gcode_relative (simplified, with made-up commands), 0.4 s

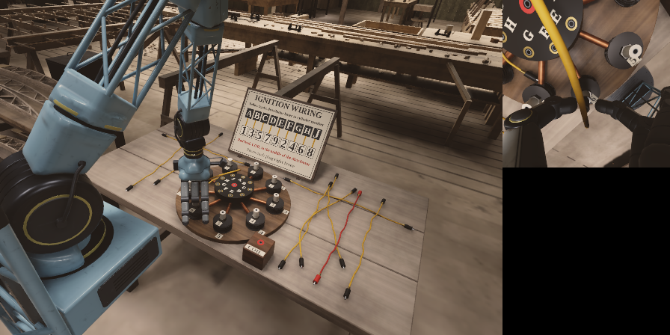R 495 37 955, 1 0 -100, -81 -58 0, 28, tips 0 -27 158, 30 125 157, 0 25 160, -30 124 157. Base. Camera -124 -454 1621, 75 35 -56, 46 -88 6

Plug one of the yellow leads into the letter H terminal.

G91 G1 X-0.9 Y0.7 Z0.7 A0.0 B0.0 C0.0 S14.7
M100 (thumb) 0.0 6.4 0.0
M100 (middle) 0.0 -7.3 0.0
